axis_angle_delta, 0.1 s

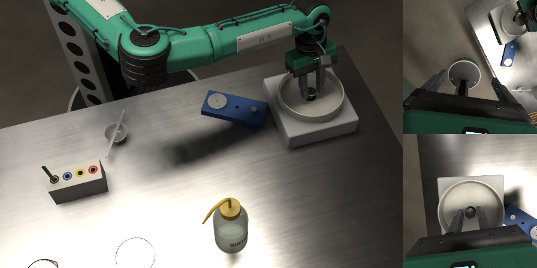R 721 -194 95, 19 -17 -97, -67 -74 0, 32. L 501 -10 317, 0 0 -100, 0 -100 0, 110. Camera 863 -990 1097, -28 48 -83, 91 42 -6

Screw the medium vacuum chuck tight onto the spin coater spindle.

right position: 0.0 0.1 -0.1; rotation: 0.00 0.00 1.00 29.5
left position: 0.0 0.0 -0.1; rotation: 0.12 -0.96 -0.26 0.1
